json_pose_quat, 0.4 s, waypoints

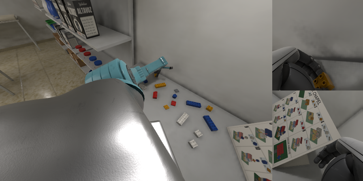R 469 -300 238, 0 0 -100, 96 29 0, 51, tips 15 14 124, 21 80 125, 4 79 125. L 431 722 23, 0 0 -100, -14 -99 0, 25, tips 15 -27 124, 24 -67 125, 6 -67 125. Base. Head 78 49. Camera 91 77 584, 14 65 -75, 98 -21 0
{"right": {"position": [0.469, -0.300, 0.238], "rotation": [0.000, 0.596, 0.803, 0.000], "gripper": 0.051, "thumb": [0.015, 0.014, 0.124], "index": [0.021, 0.080, 0.125], "middle": [0.004, 0.079, 0.125]}, "left": {"position": [0.431, 0.722, 0.023], "rotation": [0.001, 0.998, -0.070, 0.000], "gripper": 0.025, "thumb": [0.015, -0.027, 0.124], "index": [0.024, -0.067, 0.125], "middle": [0.006, -0.067, 0.125]}, "base": [0.000, 0.000, 0.000], "head": [1.360, 0.849]}

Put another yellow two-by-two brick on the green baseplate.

{"right": {"thumb": [0.015, 0.013, 0.124]}, "left": {"position": [0.412, 0.716, 0.066], "rotation": [0.001, 0.995, -0.096, 0.000], "gripper": 0.010, "thumb": [0.018, -0.057, 0.112], "index": [0.022, -0.050, 0.120], "middle": [0.005, -0.051, 0.119]}}
